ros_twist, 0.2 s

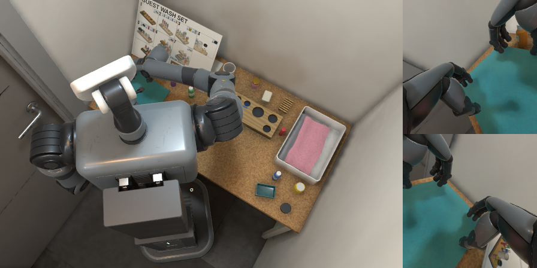R 568 50 69, -1 0 -100, 48 88 0, 54, tips 17 11 124, 27 82 125, 6 82 125, -16 82 121. L 448 151 71, -1 0 -100, -77 -63 1, 55, tips 17 -11 124, 27 -82 125, 6 -82 124, -16 -83 121. Base. Camera -257 -120 1408, 36 -5 -93, -13 -99 0

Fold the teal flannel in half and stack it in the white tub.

right_twist: {linear: {x: -0.003, y: 0.000, z: -0.097}, angular: {x: 0.00, y: 0.00, z: 0.00}}
right_gripper: {position: 0.054}
right_thumb: {thumb_x: 0.000, thumb_y: 0.000, thumb_z: 0.000}
right_index: {index_x: 0.000, index_y: 0.000, index_z: 0.000}
right_middle: {middle_x: 0.000, middle_y: 0.000, middle_z: 0.000}
right_ring: {ring_x: 0.000, ring_y: 0.000, ring_z: 0.000}
left_twist: {linear: {x: -0.001, y: 0.003, z: -0.099}, angular: {x: 0.00, y: 0.00, z: 0.00}}
left_gripper: {position: 0.055}
left_thumb: {thumb_x: 0.000, thumb_y: 0.000, thumb_z: 0.000}
left_index: {index_x: 0.000, index_y: 0.000, index_z: 0.000}
left_middle: {middle_x: 0.000, middle_y: 0.000, middle_z: 0.000}
left_ring: {ring_x: 0.000, ring_y: 0.000, ring_z: 0.000}
cmd_vel: {linear: {x: 0.000, y: 0.000}, angular: {z: 0.00}}
